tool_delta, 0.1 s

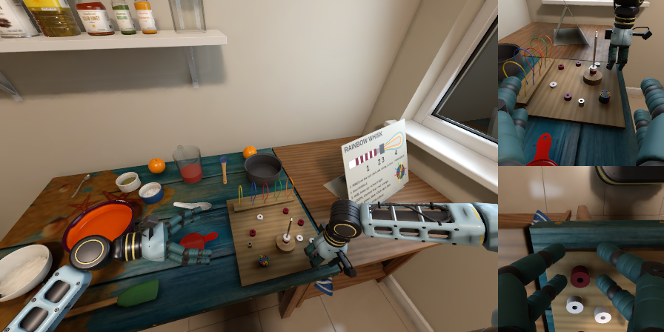R 226 597 255, 0 100 0, -97 0 -23, 30, tips 19 -22 131, 19 23 131, -19 24 131, -19 -23 131. L -128 452 259, 90 26 35, 36 0 -93, 112, tips 19 66 131, 19 -66 131, -19 -66 131, -19 66 131. Base. Camera 1389, 0 65 76, 100 0 0

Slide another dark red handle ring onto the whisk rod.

R499500507500501500490t500506500i500494500m500495500r500506500 L500500500m500500500r500500500 B500500500
